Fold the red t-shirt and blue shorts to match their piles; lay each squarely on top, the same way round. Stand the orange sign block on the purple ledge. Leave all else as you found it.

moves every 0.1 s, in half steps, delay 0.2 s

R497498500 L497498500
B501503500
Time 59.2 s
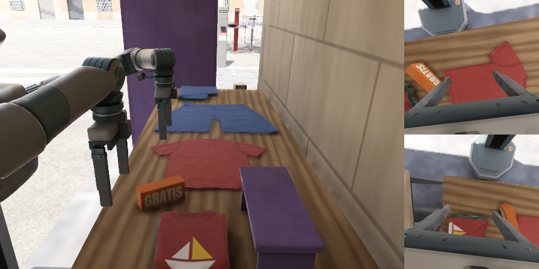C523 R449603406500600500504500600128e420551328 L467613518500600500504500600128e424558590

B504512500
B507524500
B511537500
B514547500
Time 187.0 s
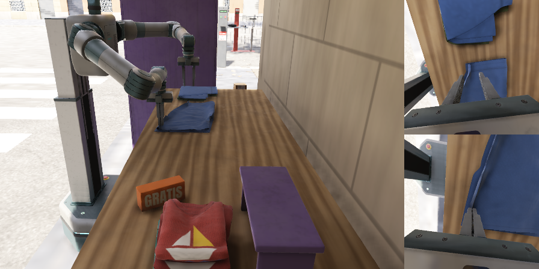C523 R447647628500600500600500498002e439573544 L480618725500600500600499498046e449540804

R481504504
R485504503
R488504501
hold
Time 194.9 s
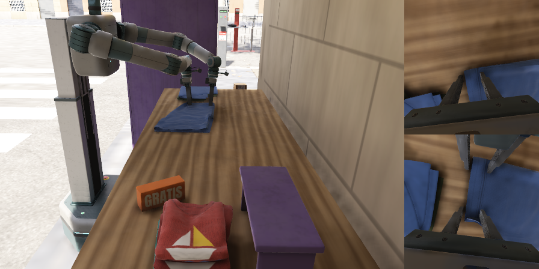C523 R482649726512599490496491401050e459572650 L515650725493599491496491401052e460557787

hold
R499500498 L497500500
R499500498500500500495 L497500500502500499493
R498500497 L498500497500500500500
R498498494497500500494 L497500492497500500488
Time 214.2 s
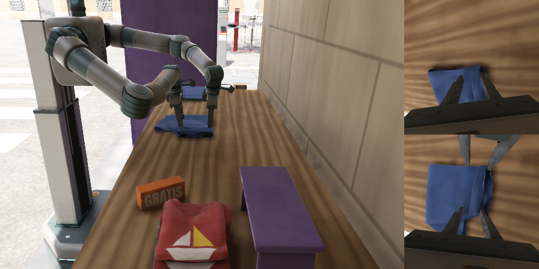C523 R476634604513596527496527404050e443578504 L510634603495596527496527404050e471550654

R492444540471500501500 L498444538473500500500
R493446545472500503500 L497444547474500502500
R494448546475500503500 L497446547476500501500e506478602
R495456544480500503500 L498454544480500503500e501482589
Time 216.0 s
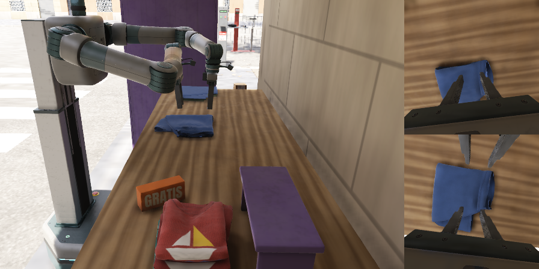C523 R474619617511599500496500400050e462564534 L510619615495600501496500400050e474541690

R483504537e519466536 L497502540496500498500
R473506567495500504500e525472571 L495506568494500499500
R463510592494500505500e525484601 L494510589492500499500
R458514608492500506500e521496623 L493516605492500499500
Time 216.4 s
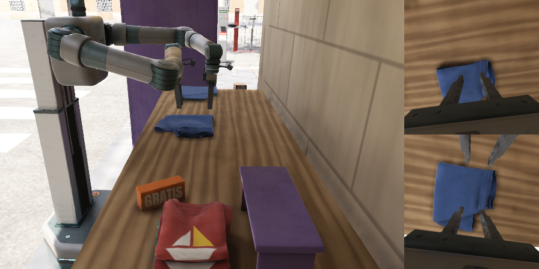C523 R472619621510599499496499400050e465560538 L510619620495600499496499400050e474542696

R454520613489500506500e520480635 L493520612490500497500
R458524608489500506500e513482632 L494524606490500497500
R461530598490500507500e504492624 L495528598489500498500
R467536587490500507500 L494534584489500498500
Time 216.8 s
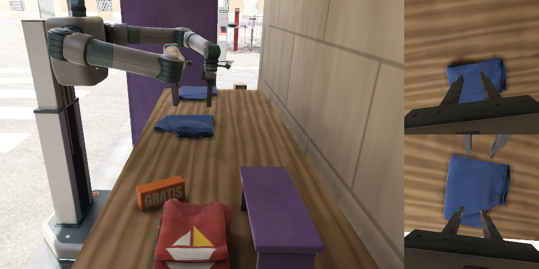C523 R467622636507600494496494400050e467559553 L510622634496600495496495400050e471543709

R472538573490500507500 L496540572489500498500
R475542561492500506500 L497544560490500497500
R480546550492502506500 L497546550490500497500
R484550539492502506500 L497550540490500497500e475528543
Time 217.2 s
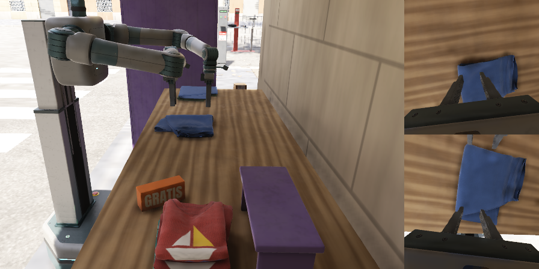C523 R461628651502599487496487401050e467559575 L509629649498599488496488401050e464548727

R488554531494500505500 L497552530490500497500
R491558522 L498558521
R493562515 L499562516
R496560508500500500500 L499562508
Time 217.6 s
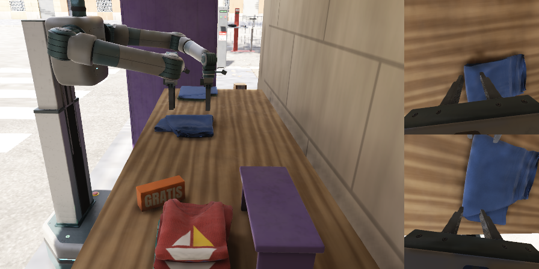C523 R459636656499599483496483402050e465563582 L509636654499599483496483402050e461552733

R497558502 L498556504
R498546501 L497546500
R496536498 L498534497
R498522497 L498522497
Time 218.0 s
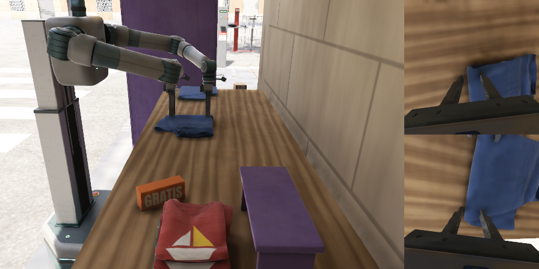C523 R459646658499598482496482402050e462569586 L509646656499598482496482402050e460558733

hold
hold
hold
hold
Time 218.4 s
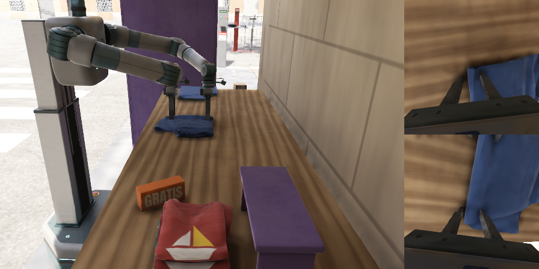C523 R459649658499598483496483402050e462571585 L509649656499598482496482402050e459560733

hold
hold
R498498497
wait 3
R499500498 L499500498
R498502497500500500494 L499502498500500500493
R499502496 L498502497
R498502494500500500494 L498502494500500500492
R498500491 L497500492
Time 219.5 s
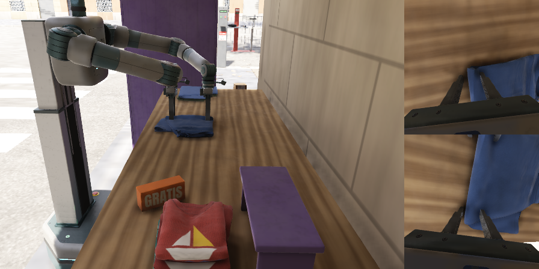C523 R459649658499598483496483402044e462571585 L509649656499598482496482402046e459560733

R498500491500500500490 L498500491502500499493
R497500490500500500490 L497500490
R498500491502500499496 L497500490502500499492
R497500490 L497500490
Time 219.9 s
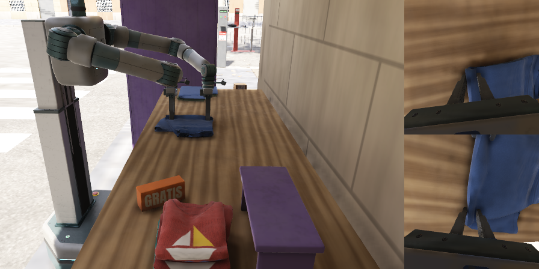C523 R459649657499598482496482402028e462571584 L509650655499598482496482402031e460560732

R497500490500500500492 L497500490501500502493
R497500490500500500500 L497500490
R497502490500500500493 L497500490500500500493
R497502490 L499500488
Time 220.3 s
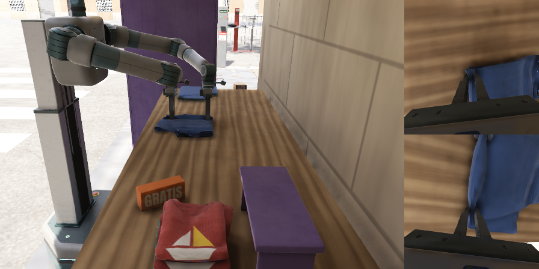C523 R459649656500598483496483402018e462571583 L509649654499598483496483402018e460560731

R497502490500500500495 L498502487500500500493
R496502488 L498502487500500500493
R498504487500500500495 L498506491
R498504487500500500495 L500506490
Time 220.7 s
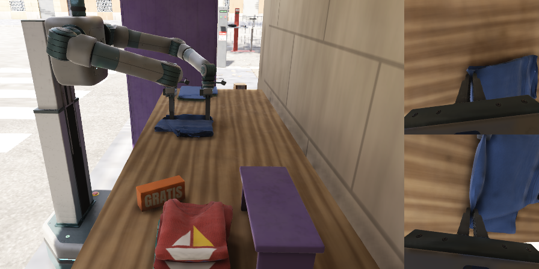C523 R459649655500599483496483402009e462571582 L509649652499598482496482402008e461560730

L500506490
R497504490
hold
hold
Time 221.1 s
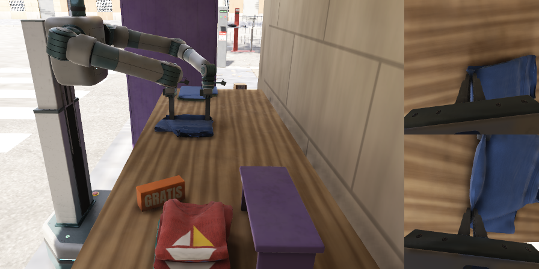C523 R459649654500599483496483402007e463571581 L509649652499598482496482402008e461560730

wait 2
R498500494 L499500496
R497494492 L499494496
R497486492 L499486496502500499500
R497480492501500502500 L499480496
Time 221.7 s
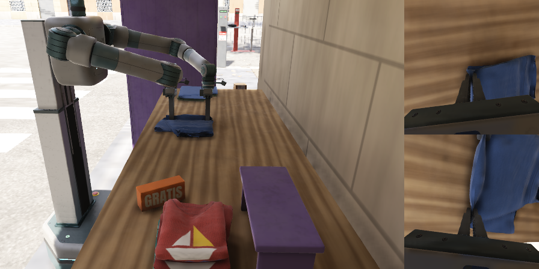C523 R459649653500599483496483402007e463571581 L509649651499598483496483402008e461560729

R496472495 L499470496
R496464495503500500500 L498462494502500499500e506474498
R496456495 L498456494
R497452492 L497452492504500499500
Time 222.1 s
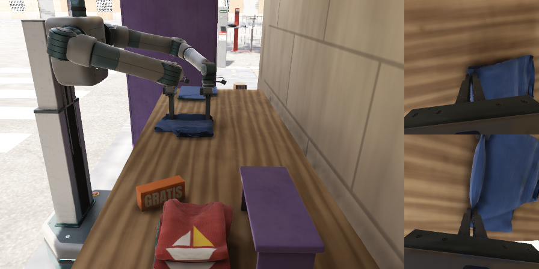C523 R459646652499599483496483401007e464569579 L509646651499599483496483402007e462558730

R497448490503502500500 L497446490
R496444488 L499444488504500499500
R498442487504500499500 L498440487
R495442486504500499500 L497440485504500499500
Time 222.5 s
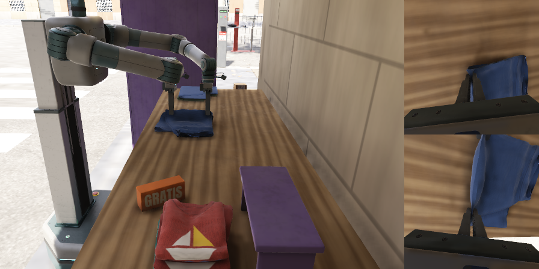C523 R459639651500599485496485401007e465565577 L509639650499599485496485401007e463553729

R497442485 L497440485
R497442485503500500500 L497442485506500501500
R497444482504500502500 L498444484506500501500
R497444482506500501500 L499444481
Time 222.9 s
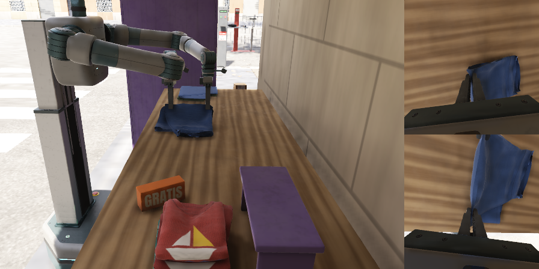C523 R459631650500599487496487401007e466561574 L509631648500599486496486401007e464549728

R496444478 L497444480504500499500
R495446476504500499500e509456468 L498444477504500499500
R495446474504500499500e510440463 L498444474507500500500e516464468
R497446472506500501500e509440461 L497446472507500500500e516462464
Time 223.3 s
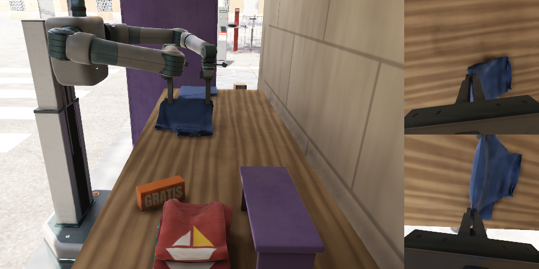C523 R459621647500599490496490401007e468555569 L509621645500599489496489401007e466544725

R497446470506500501500 L497446470507500500500
R496446468506500501500 L497446470
R497446470506500501500 L499446468506500498500
R497446470506500501500 L497446470
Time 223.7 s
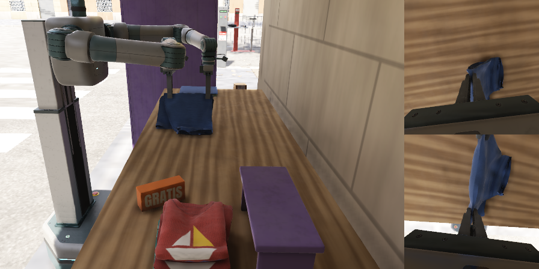C523 R459613643500600492496492400007e469547563 L509613641500600493496493400007e468538720

R497446470506500501500 L497446470504500499500
R497446470 L499444471506500501500
R496446471504500499500 L499444471506500501500
R499444471 L499444471
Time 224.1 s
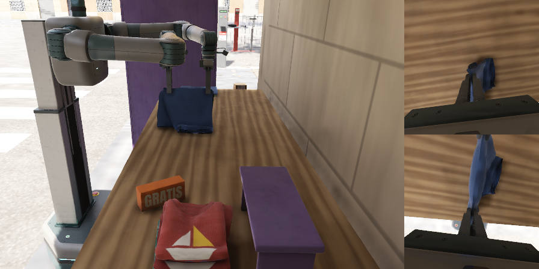C523 R459605638500600496496496400007e469542557 L509605637500600495496495400007e470533715

R497444472503498500500 L497444472504500499500
R499444471503498500500 L498442474
R499442471503498500500 L501440474504498499500e504462465
R500444470503498500500 L502442476
